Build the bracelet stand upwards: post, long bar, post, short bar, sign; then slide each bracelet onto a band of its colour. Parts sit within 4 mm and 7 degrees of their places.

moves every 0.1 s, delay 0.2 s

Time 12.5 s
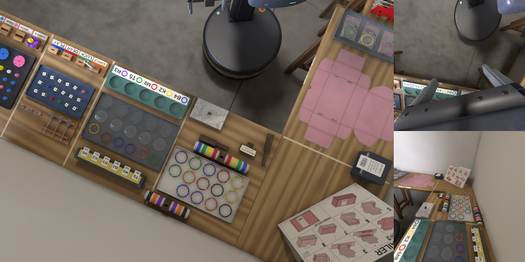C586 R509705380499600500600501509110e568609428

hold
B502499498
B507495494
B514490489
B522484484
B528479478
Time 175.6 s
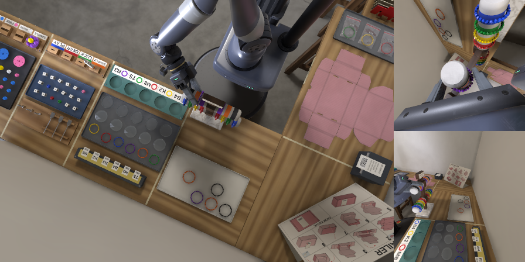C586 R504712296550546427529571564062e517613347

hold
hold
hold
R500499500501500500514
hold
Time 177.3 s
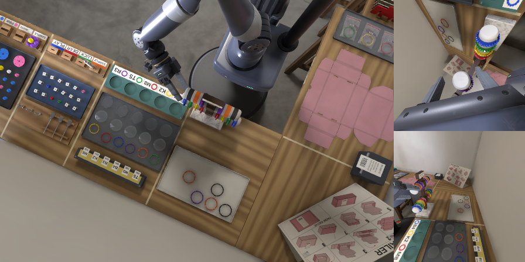C586 R485713301551547428521574564076e505618348

R494519466491485519500
R498520463491485519500
R501520463491484519500
R503520463491484520500
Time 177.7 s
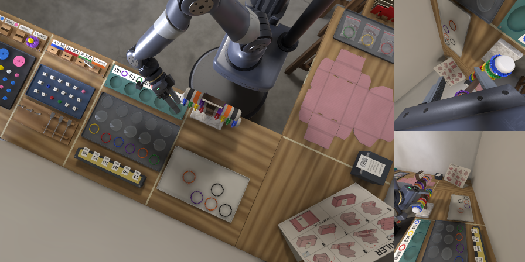C586 R482721287553552433487583555072e499623339

R504520464491484519500
R505520464490483519500
R505520463490483519500
R505520463491484519500
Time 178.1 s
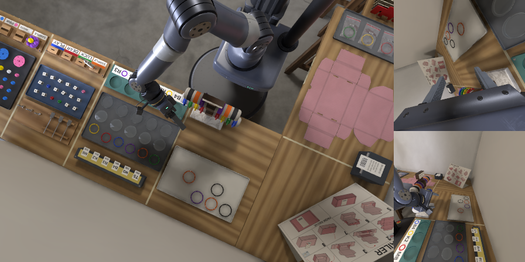C586 R483730270553559439451580535072e497628327

R506520463491484519500
R506520462490484519500
R505521462490484519500
R505521463490484519500
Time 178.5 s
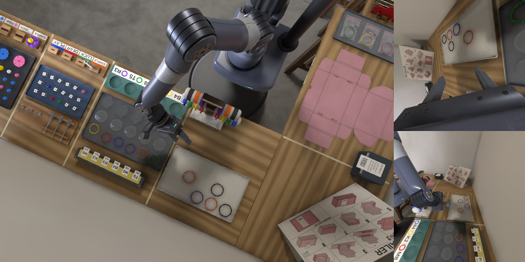C586 R485739253550566444424565509072e498633315

R506521463490483519500
R506521462491483519500
R505521463491484518500
R505521464490484518500
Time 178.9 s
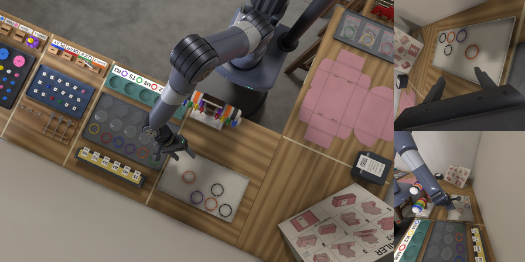C586 R487749236544572447411540480072e499641304

R504521466491484518500
R504521468492485517500
R504521473493487515500
R502518482495491510500
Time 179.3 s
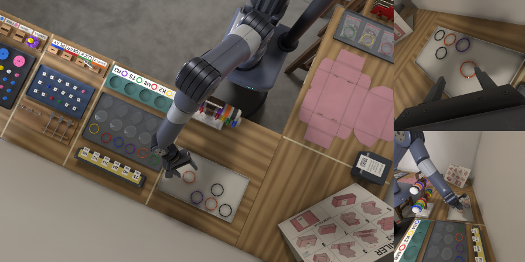C586 R489759221538576447412512454072e502649293

R501515491497495506500
R501508497
hold
R500499501
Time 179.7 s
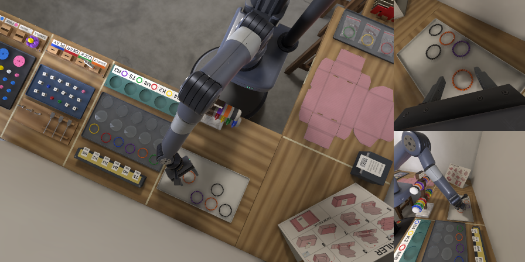C586 R490765215535577447416500446072e502655289

hold
hold
hold
R500499502
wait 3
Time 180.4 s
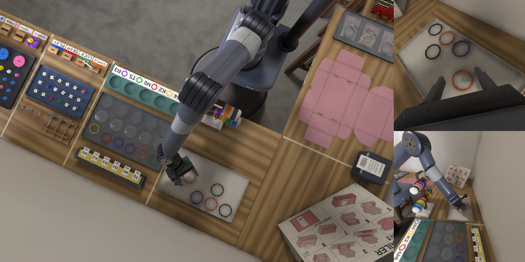C586 R490765215535577447416500446072e502655289

R500505501499500500500
R500511500
R500513500499500500500
R501513501
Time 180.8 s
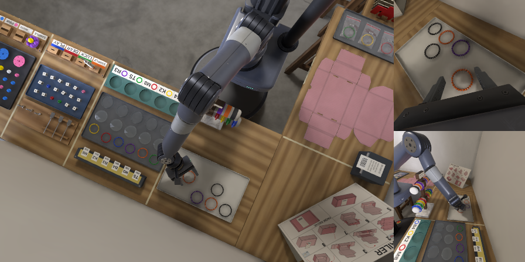C586 R489768215535577446416500446072e502656288

R501511501
R500508501
R500504501
hold
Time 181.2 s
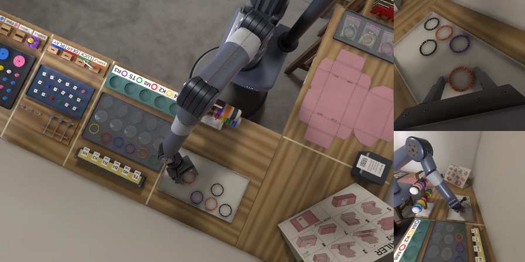C586 R490773215535577446416500446072e500660287

hold
R500499501500500500486
hold
hold
hold
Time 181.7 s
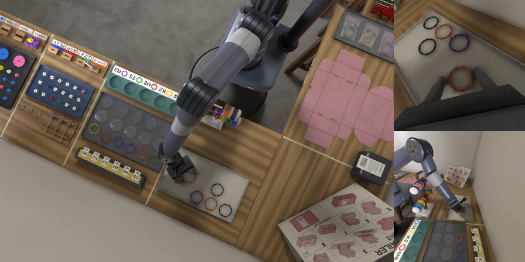C586 R490773215534577446416500446064e500660287

hold
hold
R500490501
R500479503500501498500
R498472511502504494500
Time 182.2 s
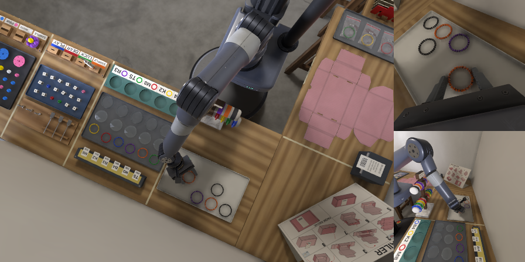C586 R489770215535576446416500446063e501659287

R496469522504508489500
R493469532506512484500
R492470539508515481500
R492471543508515479500
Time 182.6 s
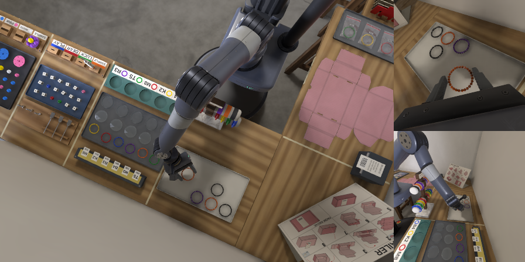C586 R488759224540574445411515457063e499650295

R491472545507516479500
R490473545507516479500
R491474545507516478500
R491475545507516478500
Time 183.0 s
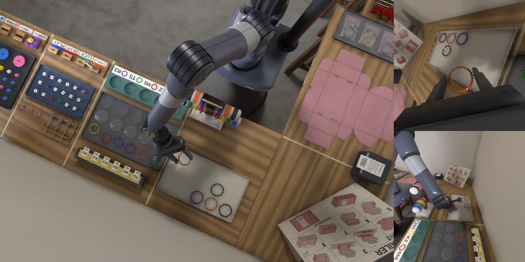C586 R484747243548566442414547481063e495641308

R491475545507516479500
R491475545506516479500
R491476545506517478500
R492477544505517478500
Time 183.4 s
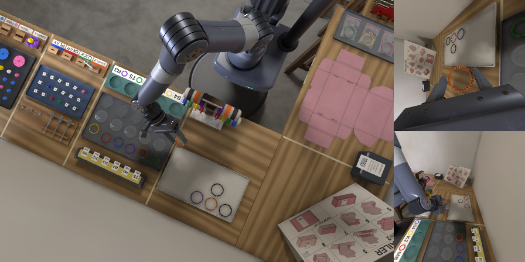C586 R480736262553555435432573507063e492635322

R493476545505516478500
R495476544505515479500
R496476544505515478500
R499475543505515478500
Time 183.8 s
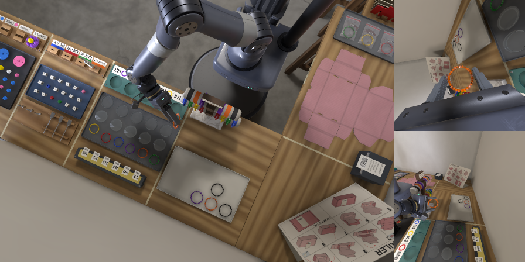C586 R477726282551543426464589527063e491630337

R501475542504514478500
R505476537504512479500
R508479530504509482500
R511485519503506487500
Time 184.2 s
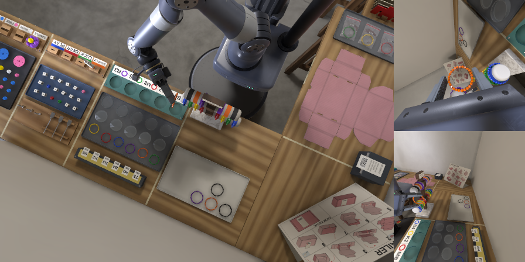C586 R477715300546531417502593536063e495625351

R512492508501503492500
R508496502500501496500
hold
R501500500
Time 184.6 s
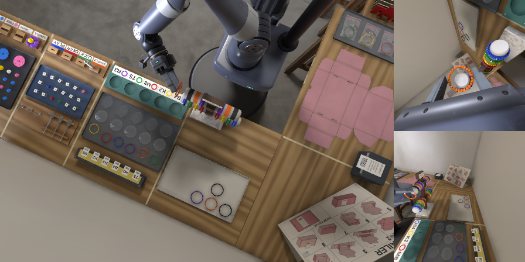C586 R481711306545527415517591538063e498623354

hold
hold
hold
R501500499
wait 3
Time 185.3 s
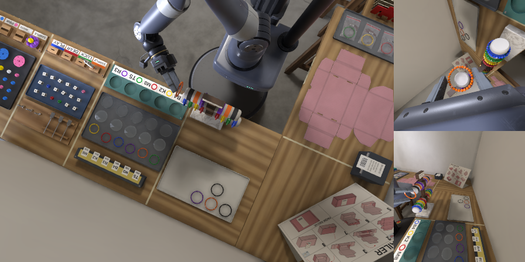C586 R482711306545527415517591538063e498623354

R505500497
R510500495501500500500
R513500494
R513500494
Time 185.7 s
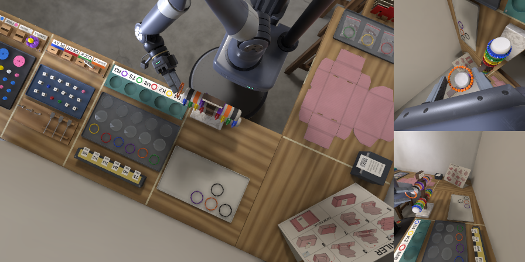C586 R484711304545527415517591539063e499622354

R513499494
R514499494
R516500493
R520500492
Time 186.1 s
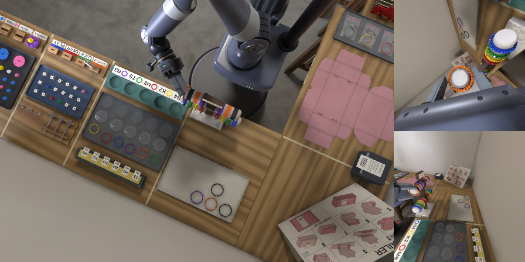C586 R489711302545528415517591539063e502620352

R520500492
R517500493
R510499496
hold
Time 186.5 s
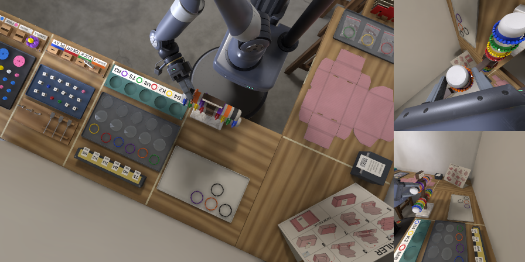C586 R497711298545528415517591539063e505618350

R500500500
hold
R500500500500500501513
hold
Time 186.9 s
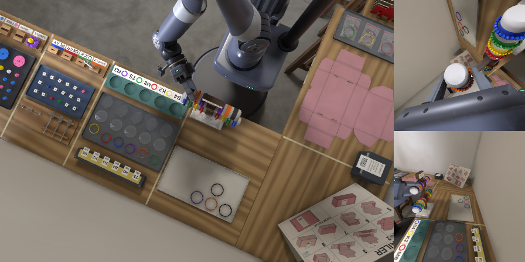C586 R498711298545528415517591539063e506618350

R500500500500500500500
hold
R499499501
R491499505
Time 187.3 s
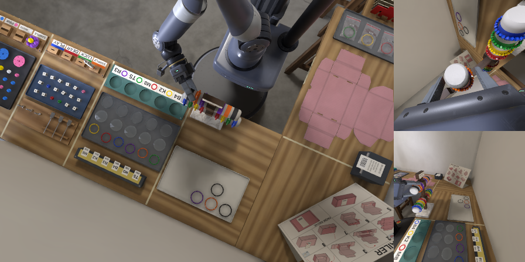C586 R498711298545528415517591539076e506618350

R481500508
R474501510
R472503507501500502500
R474509493502501506500
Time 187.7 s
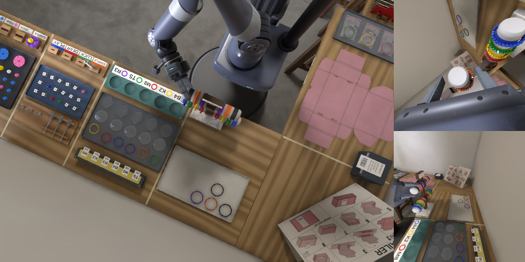C586 R491711301545528415517591539076e503620352

R478516476503502510500
R481522460505503514500
R484526450506503517497
R489527445506502519500
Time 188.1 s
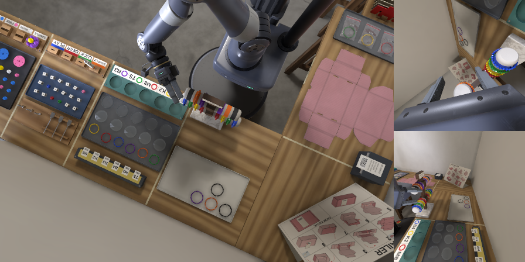C586 R480718292539538416505590543076e499622346

R493527444507502519500
R498527444508503519500
R503527444508502520500
R507526445508502520500
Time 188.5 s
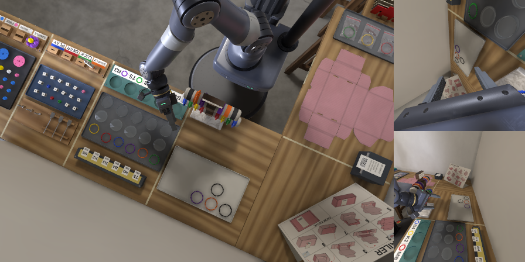C586 R476730267524555420482583552073e501624331

R509525445509502520500
R511524446510502521500
R514523446510503521500
R515522448510503521500
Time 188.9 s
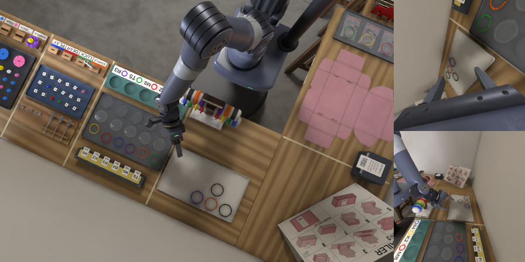C586 R480742240500571429459564564073e509627314

R516521448511503521500
R518521448512504521500
R518519449512504521500
R518518449513504520500
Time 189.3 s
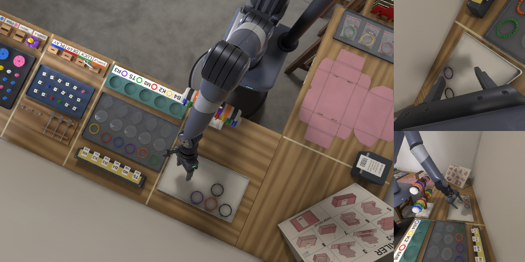C586 R487752216474578443447538576073e521634295

R518518451514504519500
R518518458513503516500
R515517467510503513500
R510516479507502509500
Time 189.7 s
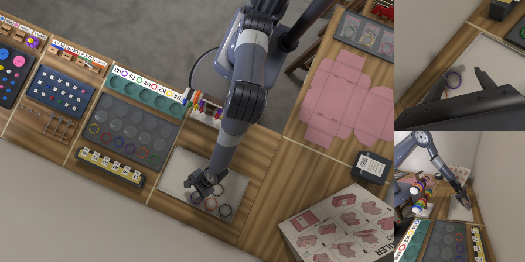C586 R494759198453578459445511583073e534650277

R506515489504501505500
R502508497
hold
hold
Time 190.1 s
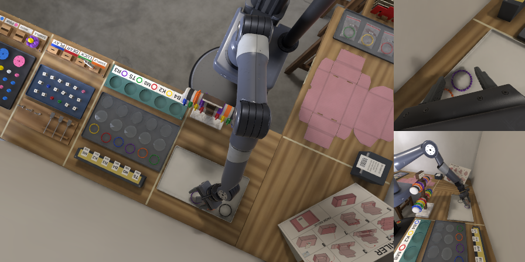C586 R497765192446577466446499584073e538660271

R499499501
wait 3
R499498502
hold
hold
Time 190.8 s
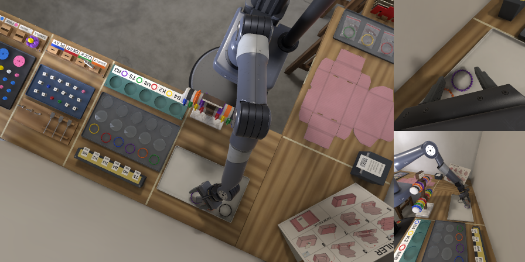C586 R497765192446577466446500584073e538660271

hold
R500506500
R500513499
R500515500
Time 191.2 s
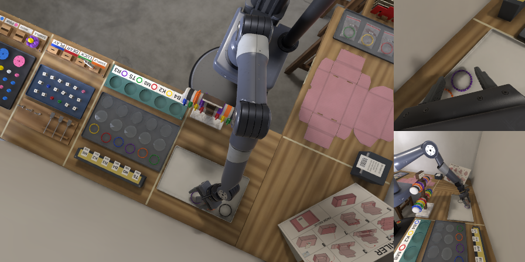C586 R497767192446577466446500584073e538661271

R500512500
R501510501
R500509501
R500505501
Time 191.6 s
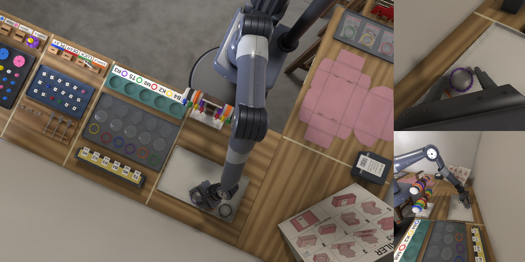C586 R497772191446577466446500584073e538666269

hold
R499501501500500500486
hold
hold
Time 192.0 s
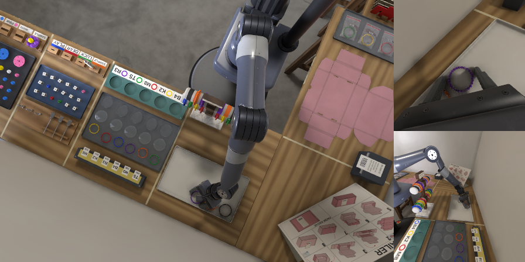C586 R497773191446576465446500584072e538666269

R499501503
hold
R499501503
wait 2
R499492503
R500482505502499501500
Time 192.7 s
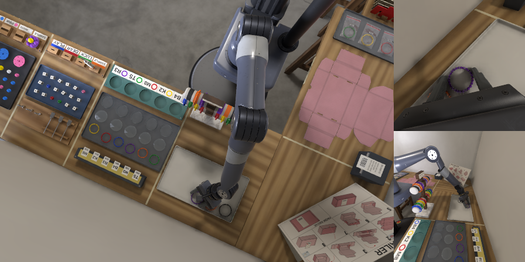C586 R497773191446576465446501584061e538666269

R506473511506496503500
R512471520510493505500
R517471530515490508500
R521472537519487510500
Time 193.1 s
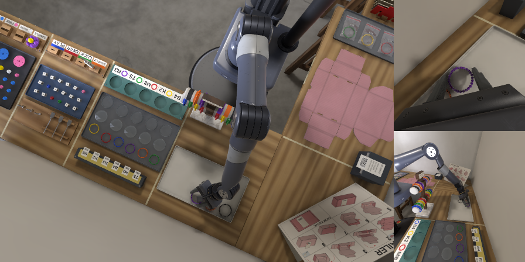C586 R500764196445577468441491580061e540657272

R524472541520486510500
R524472543521486510500
R524472543521486511500
R524473543521486511500
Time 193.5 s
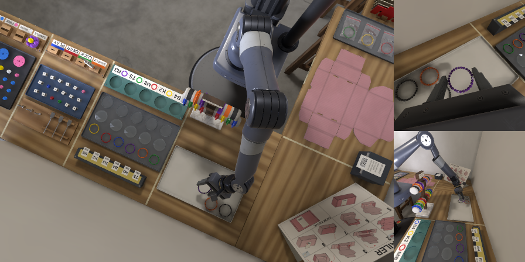C586 R508753210440576477431465564061e548643280

R524473543521486510500
R524473544522486510500
R523473543522486510500
R523473543521486511500
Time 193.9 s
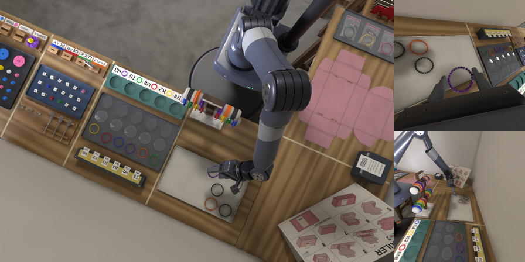C586 R521740230431571488429436528061e557632290

R523474542520486511500
R523474542521486510500
R522474542521486510500
R521474542521486510500
